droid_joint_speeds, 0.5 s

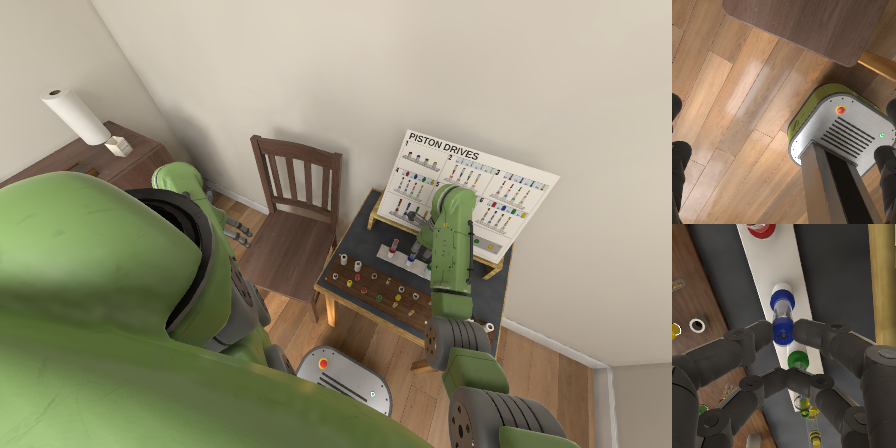R joints -18 22 12 75 126 140 158, 545 -42 118, 0 0 -100, 97 -23 0, 9, tips 18 -13 146, 18 13 145, -18 6 146, -18 -4 146. L joints 60 -35 86 61 57 -144 117, 259 504 185, 0 0 -100, 51 -86 0, 126, tips 18 74 147, 18 -74 147, -18 -74 147, -18 74 147. Torso joints 761. Base. Camera 95 35 827, 49 26 -84, 47 -88 0

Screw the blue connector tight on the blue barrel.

[0.00, -0.02, 0.01, 0.04, -0.04, 0.05, 0.20, 0.89, 0.000, -0.039, 0.016, 0.000, 0.053, 0.024, 0.000, 0.056, 0.028, 0.000, -0.050, 0.029, 0.00, 0.00, 0.00, 0.00, 0.00, 0.00, 0.00, 0.00, 0.000, 0.000, 0.000, 0.000, 0.000, 0.000, 0.000, 0.000, 0.000, 0.000, 0.000, 0.000, 0.000, 0.000, 0.000, 0.000]
